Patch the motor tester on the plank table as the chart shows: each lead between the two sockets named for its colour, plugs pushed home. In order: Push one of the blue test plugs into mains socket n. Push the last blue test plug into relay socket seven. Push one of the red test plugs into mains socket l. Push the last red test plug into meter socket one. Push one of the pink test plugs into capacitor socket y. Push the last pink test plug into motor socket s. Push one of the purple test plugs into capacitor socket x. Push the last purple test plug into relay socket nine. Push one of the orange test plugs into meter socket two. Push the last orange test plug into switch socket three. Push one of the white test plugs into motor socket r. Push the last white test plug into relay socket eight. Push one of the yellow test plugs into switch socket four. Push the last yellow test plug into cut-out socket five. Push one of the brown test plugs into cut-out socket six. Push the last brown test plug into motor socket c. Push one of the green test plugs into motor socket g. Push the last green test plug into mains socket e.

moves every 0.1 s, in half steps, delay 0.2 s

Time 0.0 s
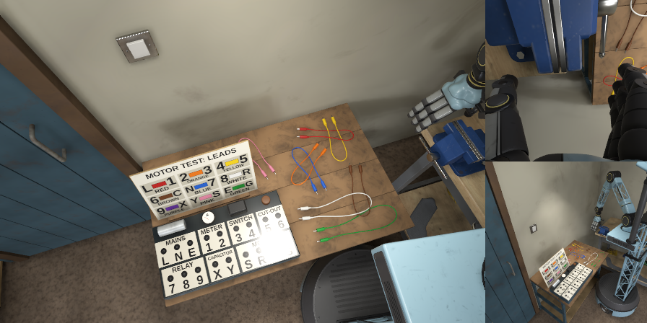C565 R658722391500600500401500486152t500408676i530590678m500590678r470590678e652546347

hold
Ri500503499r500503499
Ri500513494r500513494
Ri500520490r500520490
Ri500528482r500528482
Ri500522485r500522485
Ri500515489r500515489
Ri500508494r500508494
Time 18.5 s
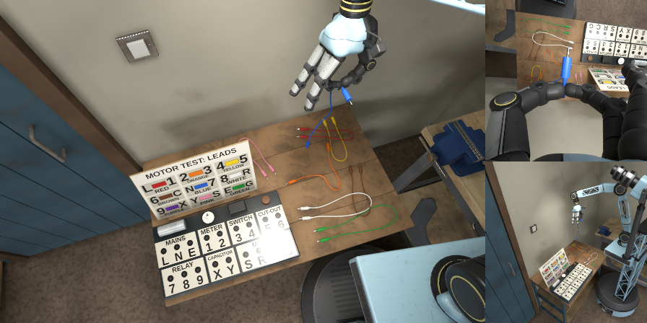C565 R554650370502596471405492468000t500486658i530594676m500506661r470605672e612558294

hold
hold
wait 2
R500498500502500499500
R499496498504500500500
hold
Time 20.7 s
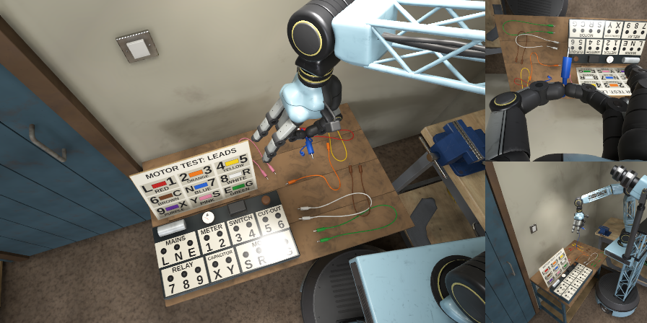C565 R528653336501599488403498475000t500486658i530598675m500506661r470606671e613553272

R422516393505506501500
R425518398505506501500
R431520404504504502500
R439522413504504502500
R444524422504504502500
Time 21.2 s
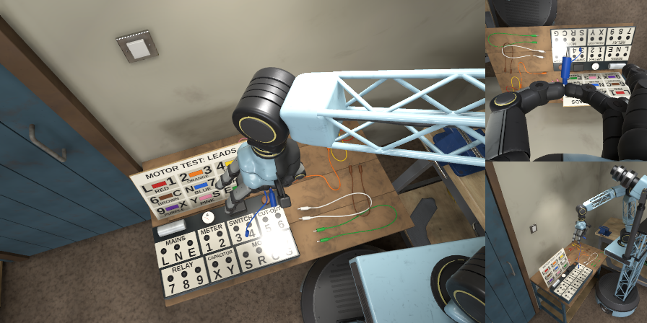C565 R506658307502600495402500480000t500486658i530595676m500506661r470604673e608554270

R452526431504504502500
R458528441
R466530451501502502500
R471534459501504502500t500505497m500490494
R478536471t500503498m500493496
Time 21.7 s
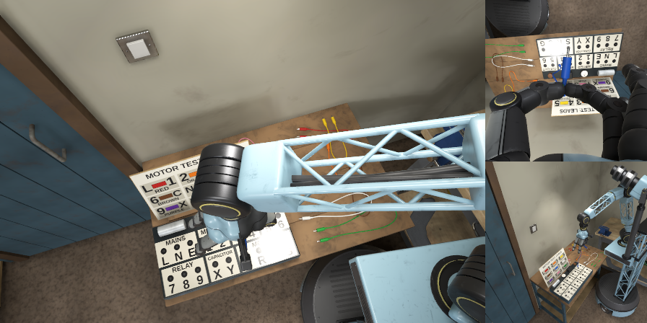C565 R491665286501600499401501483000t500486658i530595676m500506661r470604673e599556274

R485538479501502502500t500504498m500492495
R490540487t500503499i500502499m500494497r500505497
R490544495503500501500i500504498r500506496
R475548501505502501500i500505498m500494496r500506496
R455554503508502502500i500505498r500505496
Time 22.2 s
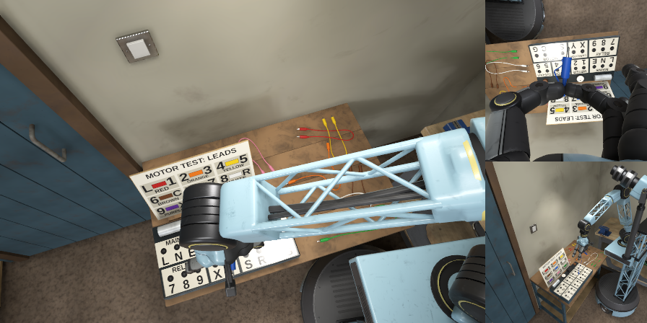C565 R485675279500600500401500486000t500486658i530595676m500506661r470605672e591558277

R438562505513502502500m500493496r500504497
R422570507520502502500t500504498i500499500m500492495r500502498
R416578511528502504500i500497502m500491495r500502498
R413584515534502506500t500505497i500496502m500490494r500502499
R416590520536502506500t500506497i500496502
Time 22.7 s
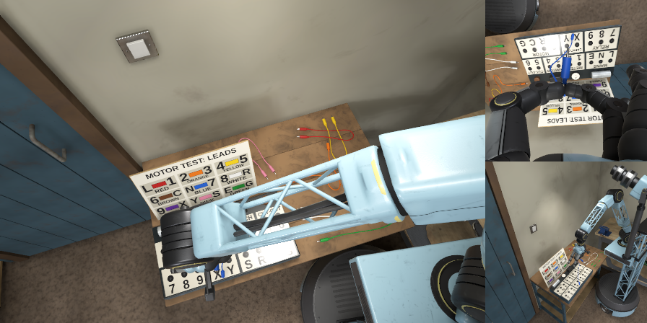C565 R472691280500599510401502488000t500486658i530601674m500506661r470607671e573566282

R418594523539502507500m500489493r500504498
R422594530539502507500
R427594537539500507500
R430596547536500506500i500499500r500499500
R434596553535500507500r500497501
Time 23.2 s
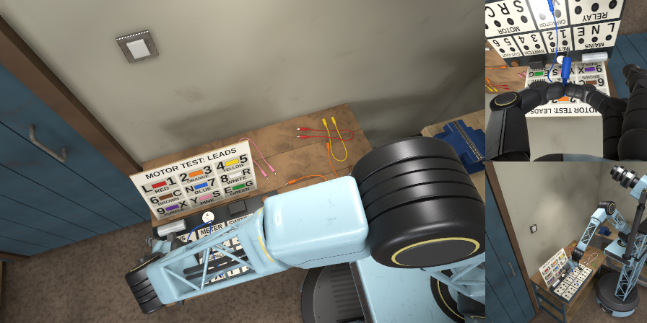C565 R450716287499591541400502491000t500486658i530596676m500506661r470607671e543584275

R440594555532500507500r500496502
R444592554529500506500r500494503
R451588546525498506500r500493503
R460584531521498504500r500494503
R473572509514498503500r500495502
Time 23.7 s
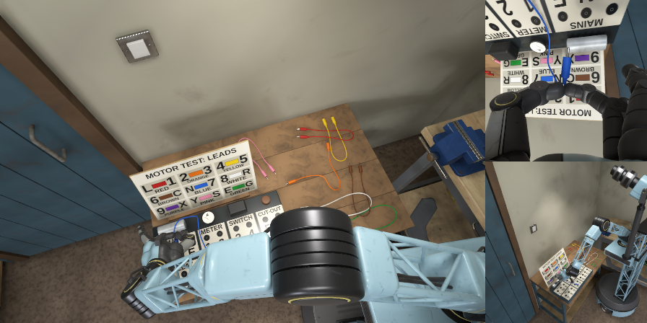C565 R432741302497575566400502493000t500486658i530595676m500506661r470604672e519611264

R485562490509498504500r500496502
R493546485
R498530485
R499514494t500505498i500499501m500491495
R501504497t500503498i500501500m500494496r500501499
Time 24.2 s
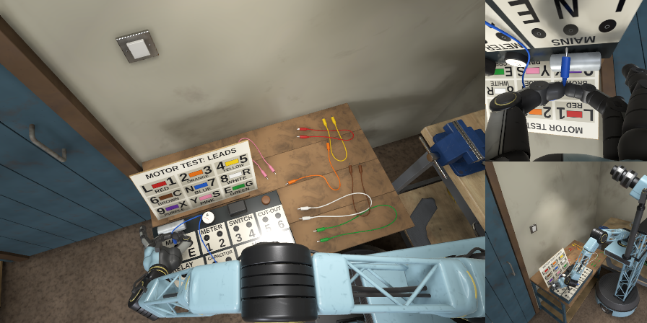C565 R426760304495567574400500493000t500486658i530595676m500506661r470596676e509630258

Ri500504498r500504498
Ri500505497r500505497
Ri500506497r500505498
Rr500504498
R498504501i500503499
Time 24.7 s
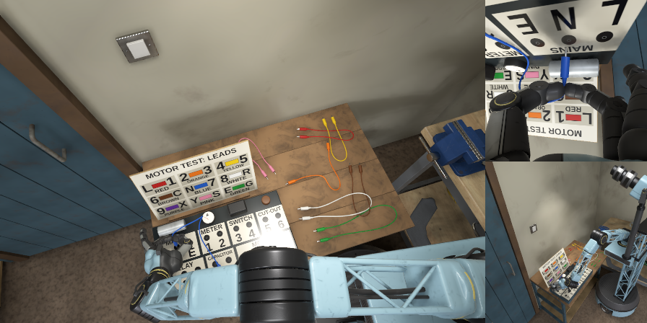C565 R425762302494567574400500492000t500486658i530597675m500506661r470598675e509631257

R496512500
R496516500r500501499
R498518501
R501512497
R501506490
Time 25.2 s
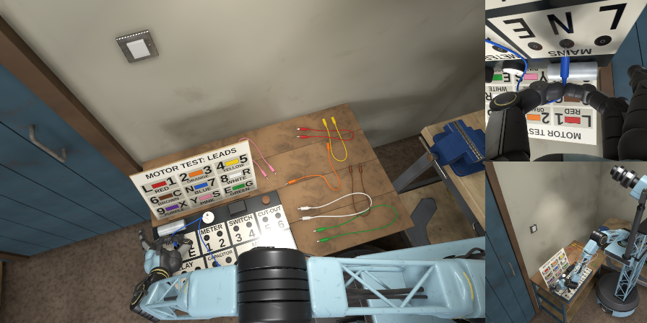C565 R425765303495567574400500493000t500486658i530602673m500506661r470602673e508634257

R501502483
R503504477t500504498i500499500m500493496r500499501
R502508480t500505498i500496502m500492495r500497502
R501512486i500495502m500491495r500495503
R501512495t500506497i500495502m500490494r500495503
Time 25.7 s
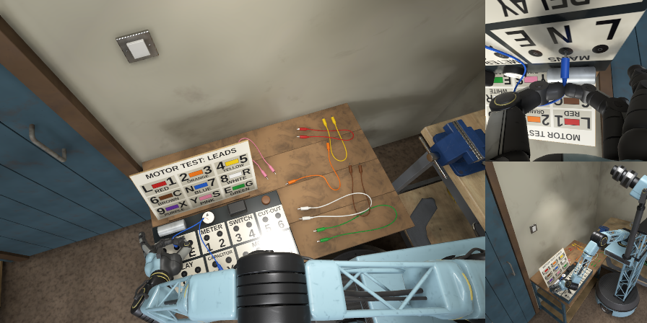C565 R425766300494567574400500492000t500486658i530602673m500506661r470602672e507635255

Ri500496502m500489493r500496502
Rt500507497m500488493r500497501
Ri500498501r500498501
hold
R500508500
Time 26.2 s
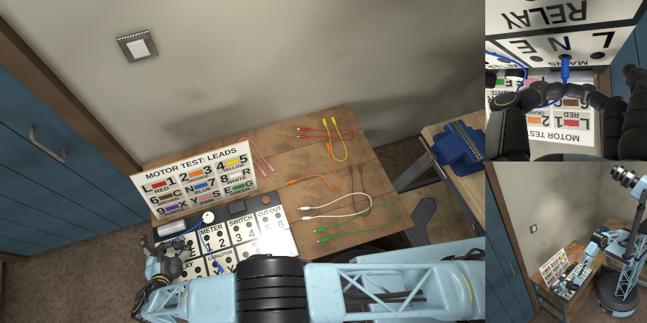C565 R425767298494567574400500492000t500486658i530596676m500506661r470595676e507636254

R501512502r500499500
R502520503
R500528504
R501528506
R501526506m500489494
R501526506t500504499i500503499m500493497r500503499
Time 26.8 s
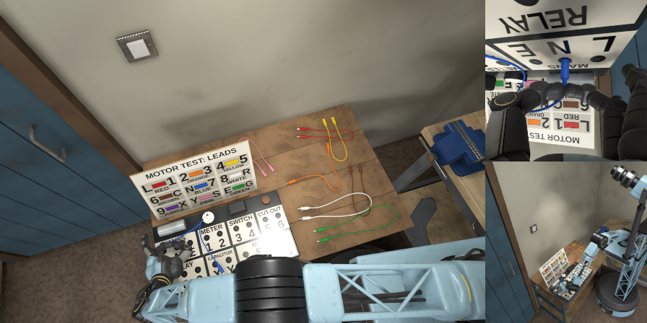C565 R425769298494567574400500492000t500486657i530594676m500506660r470594676e506637254

R501524506i500508496r500508496
Ri500511495r500511495
Rt500504500i500511495r500511494
Ri500508496r500508496
Rt500503501i500505497m500495499r500506496
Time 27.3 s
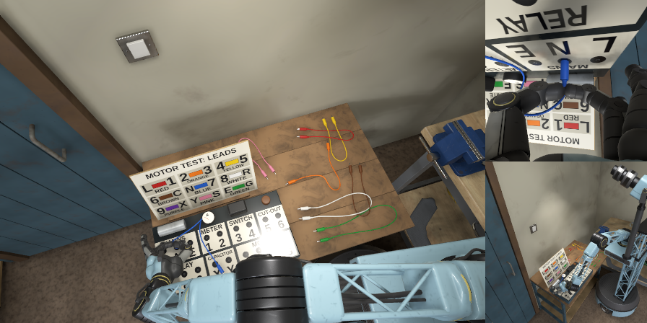C565 R425769299494567574400500492000t500486656i530601673m500506659r470601673e506638254

R501520506t500498501i500509494m500503500r500510494
R501518506t500492502i500513491m500512501r500514489
R501512506t500490502i500512490m500515501r500514489
R502500503t500490503i500507494m500515502r500507494
R500484500t500494501i500505496m500508500
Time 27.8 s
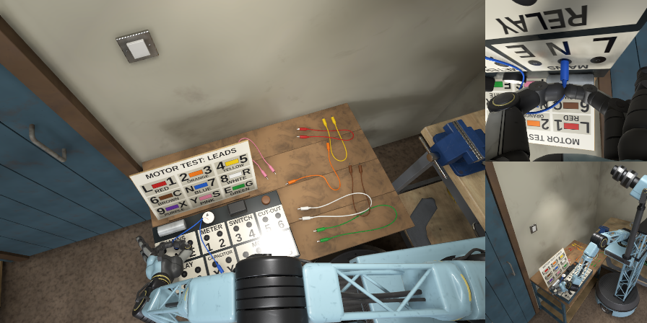C565 R425770299494567574400500492001t500484656i530616665m500509658r470617664e506638254

R502476492t500498500i500508493m500502500r500505496
R502472480i500505496
R510460462
R521448445
R529438436e523446479
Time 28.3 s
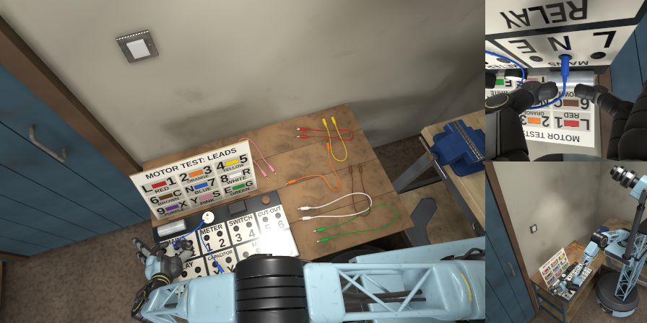C565 R425766298494567574400500492023t500476657i530624657m500522660r470624658e507635254

R533434431e528442476
R536442448494496490500
R541456475481484472500
R543474505471472459500
R542488519466464455500
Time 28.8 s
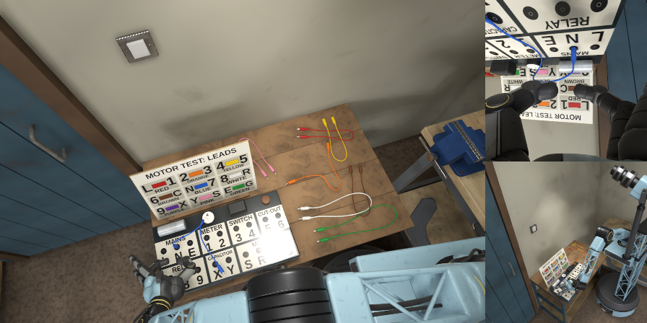C565 R432751281494568573400502490023t500476657i530624657m500522660r470625657e514620248

R540496520463462454500
R541498522461460458500
R540498525459458462500
R542498524458458465500
R539500523458458469500
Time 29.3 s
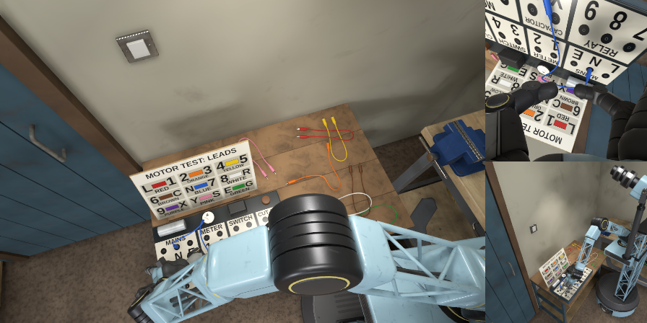C565 R444748283504587549417530454022t500476657i530624657m500522660r470625657e522608272

R539500523457456472500
R539500523455456476500
R539502523454456478500e532532620
R539502523454454481500
R539502523453454484500
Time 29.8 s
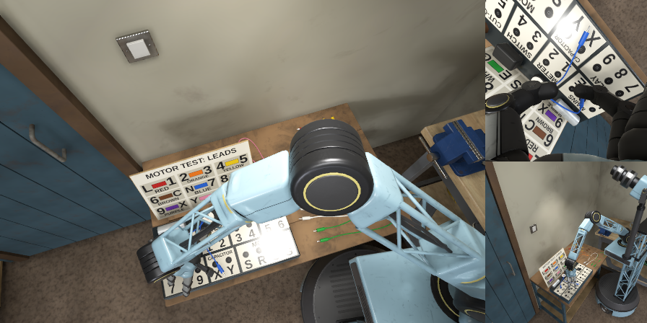C565 R455747288516597517453523415022t500476657i530624657m500522660r470625657e531608302

R533502520459462490500
R519502512476482496500
R507500503492496498500
hold
hold
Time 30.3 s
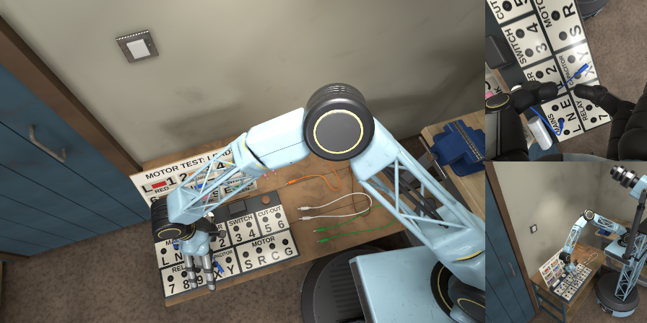C565 R464748292526596490487493401022t500476657i530624657m500521660r470625657e539617325

hold
R499506498500508500500
R499512494501518502500
R498522489501532502500
R500530484501546502500
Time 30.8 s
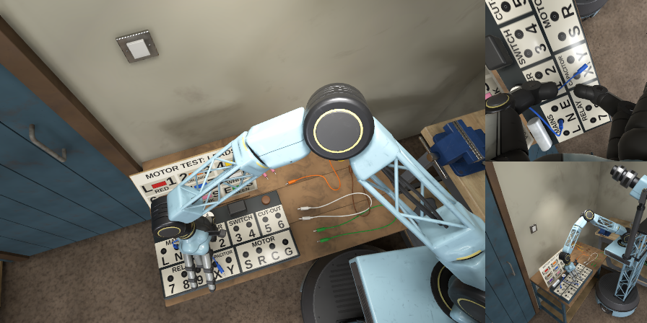C565 R464748292526596489485492401022t500476657i530624657m500521660r470625657e539617326

R498540480501560502500
R497546476499568503500
R498542478498566501500
R499534482497556499500
R499524487497538499500
